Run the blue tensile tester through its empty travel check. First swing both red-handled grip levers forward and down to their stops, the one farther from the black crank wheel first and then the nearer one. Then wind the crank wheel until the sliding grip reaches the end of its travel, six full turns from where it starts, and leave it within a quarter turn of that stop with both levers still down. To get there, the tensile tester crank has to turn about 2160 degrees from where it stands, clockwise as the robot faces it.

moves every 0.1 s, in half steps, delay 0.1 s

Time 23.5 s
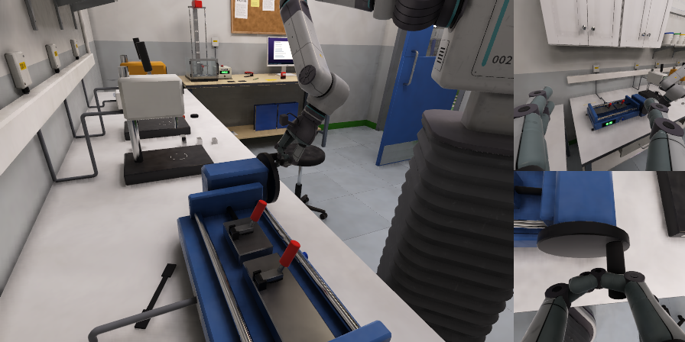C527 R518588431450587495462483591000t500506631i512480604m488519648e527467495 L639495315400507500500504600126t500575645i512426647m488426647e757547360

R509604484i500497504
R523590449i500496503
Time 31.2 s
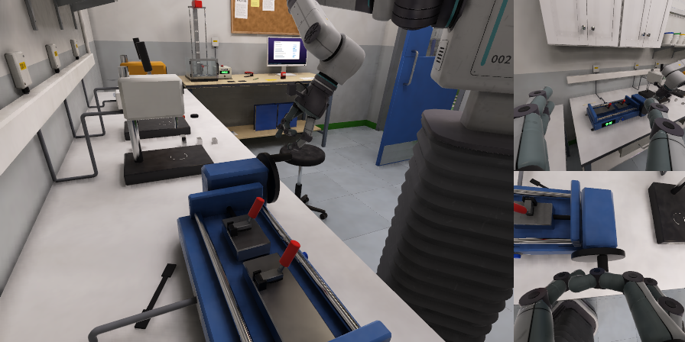C527 R521565422451587496462483591027t500472639i512479606m488554647e535469505 L639495316400507500500504600126t500575645i512426647m488426647e757547360

R496472502e501446484
R498472502e496416466 L504498500
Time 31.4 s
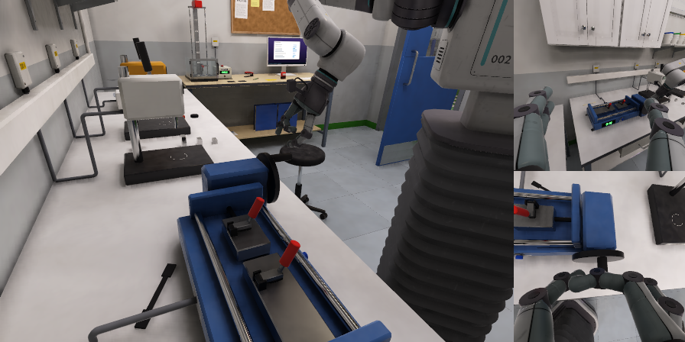C527 R520563421451587496462483591027t500472639i512479606m488554647e536468506 L639495315400507500500504600126t500575645i512426647m488426647e757547360

R496464498e501396452
R494452494e515394455
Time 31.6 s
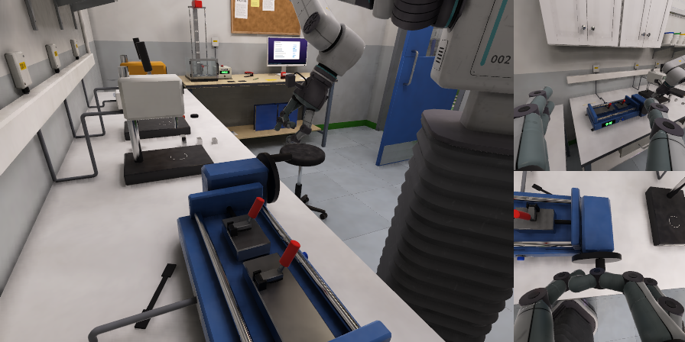C527 R520560422450587496462482591027t500472639i512479606m488554647e536459503 L639495316400507500500504600126t500575645i512426647m488426647e757547360

R494452494e522418471
R496462496
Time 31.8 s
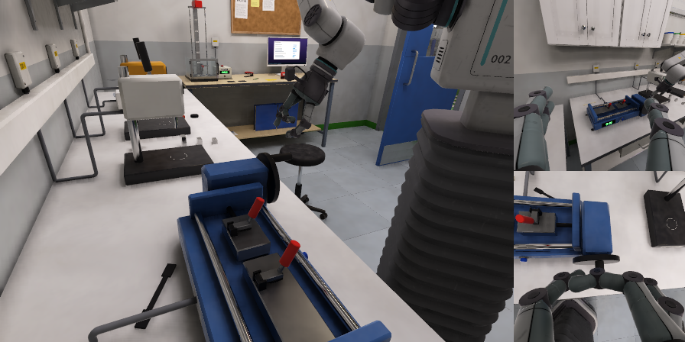C527 R519556421450587497463482591027t500472639i512479606m488554647e537449498 L639495315400507500500504600126t500575645i512426647m488426647e757547360

R498478500
hold
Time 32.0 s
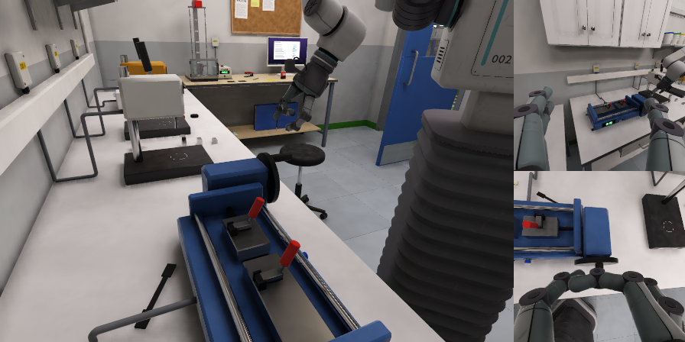C527 R519552420450587497462482591027t500472639i512479606m488554647e539444496 L639495315400507500500504600126t500575645i512426647m488426647e757547360

hold
hold
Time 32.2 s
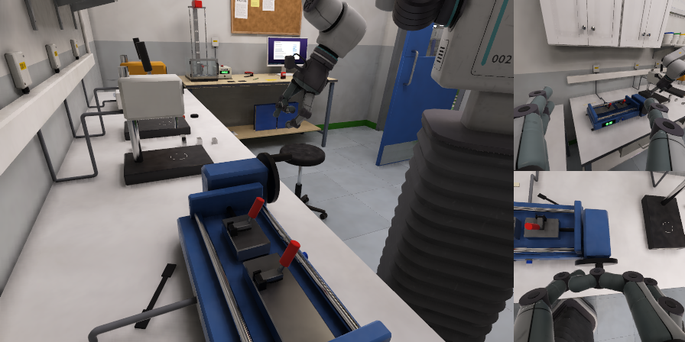C527 R519551420451587496462482591027t500472639i512479606m488554647e540443497 L639495315400507500500504600126t500575645i512426647m488426647e757547360

hold
R502496500
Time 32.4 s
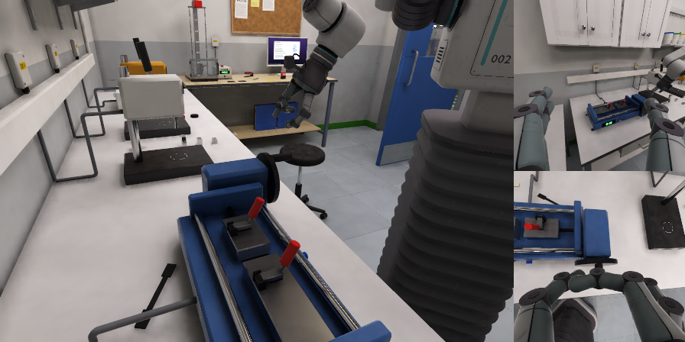C527 R518551421451587496462483591027t500472639i512479606m488554647e540443497 L639495315400507500500504600126t500575645i512426647m488426647e757547360

Rt500483506i500526529
R502496502t500469506i500578541m500505500
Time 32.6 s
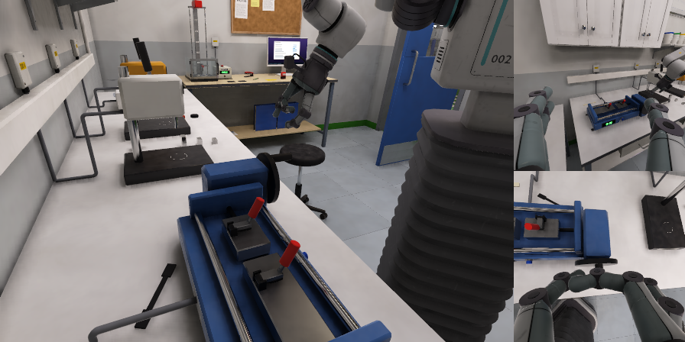C527 R518551420451587496462482591028t500471639i512479607m488554647e540443497 L639495315400507500500504600126t500575645i512426647m488426647e757547360

Rt500468504i500578534m500511500
Rt500474501i500566512m500514500
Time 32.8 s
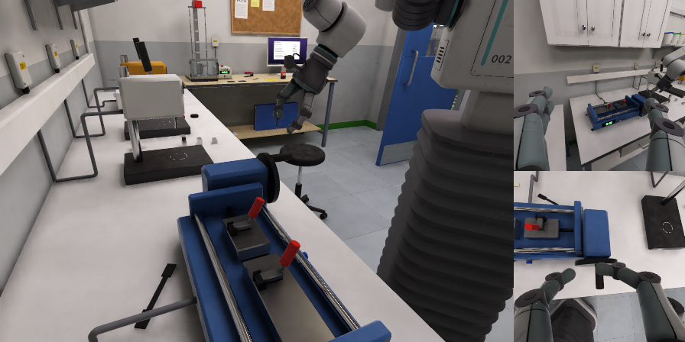C527 R518551421450587496462482591071t500451645i512521644m488557647e540443497 L639495315400507500500504600126t500575645i512426647m488426647e757547360

Rt500483501i500537499m500512501
Rt500490500i500519498
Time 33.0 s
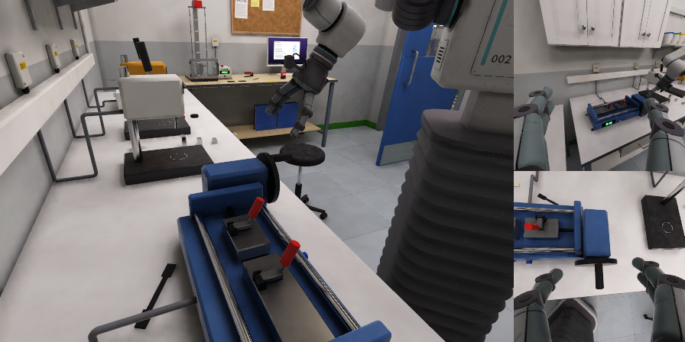C527 R518551421451587496462482591113t500434646i512561649m488566647e540443497 L639495315400507500500504600126t500575645i512426647m488426647e757547360

Rm500505500
Rt500497499m500503499
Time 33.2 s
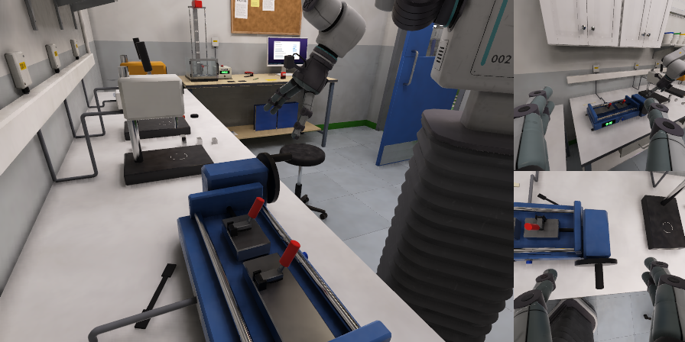C527 R518551421451587496462482591126t500429646i512572647m488571647e540443497 L639495315400507500500504600126t500575645i512426647m488426647e757547360

Rt500496499
Rt500497500
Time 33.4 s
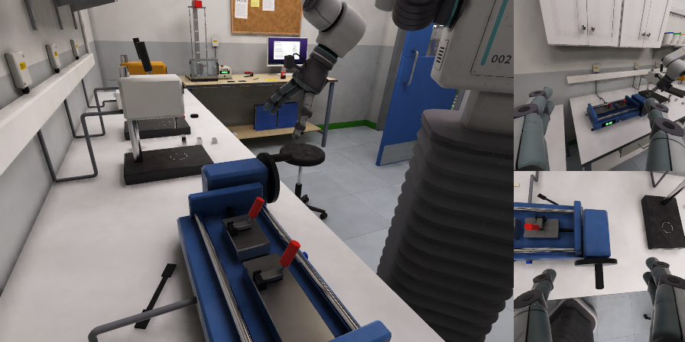C527 R518551421451587496462482591126t500427646i512574647m488573647e540443497 L639495315400507500500504600126t500575645i512426647m488426647e757547360

Rt500499500
hold
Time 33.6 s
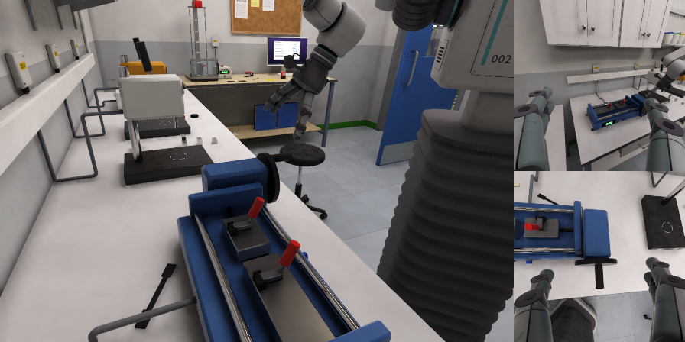C527 R518551421451587496462482591126t500424645i512574647m488574646e540443497 L639495315400507500500504600126t500575645i512426647m488426647e757547360

hold
hold
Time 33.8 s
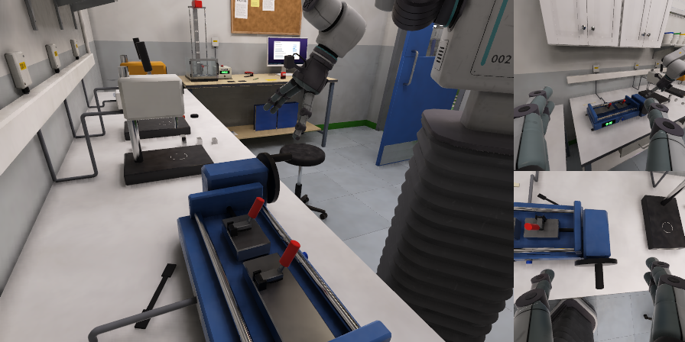C527 R518551421451587496462482591126t500425646i512574647m488574646e540443497 L639495315400507500500504600126t500575645i512426647m488426647e757547360

hold
hold
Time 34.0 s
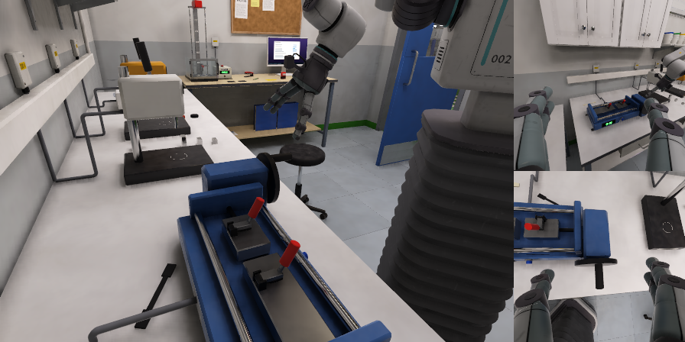C527 R518551421451587496462482591126t500425646i512574647m488574646e540443497 L639495315400507500500504600126t500575645i512426647m488426647e757547360

hold
hold
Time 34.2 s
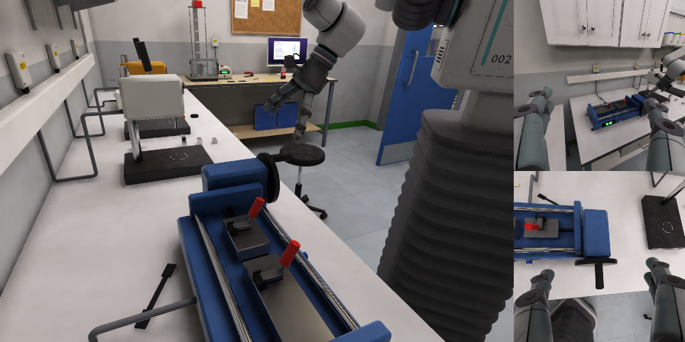C527 R518551421451587496462482591126t500425646i512574647m488574646e540443497 L639495315400507500500504600126t500575645i512426647m488426647e757547360

hold
hold
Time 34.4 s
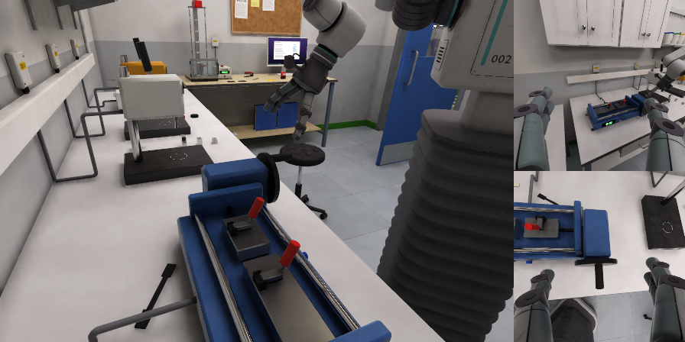C527 R518551421451587496462482591126t500425646i512574647m488574646e540443497 L639495315400507500500504600126t500575645i512426647m488426647e757547360

done
